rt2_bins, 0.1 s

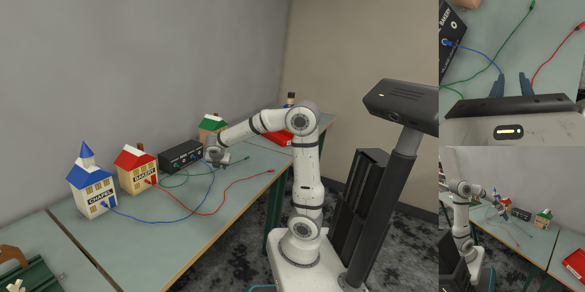R 372 -335 95, -16 -56 -81, -96 28 -1, 32. Base. Camera 421 657 673, -4 -90 -42, -100 3 2

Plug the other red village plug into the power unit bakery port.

0 115 124 127 128 128 113 181 128 128 128
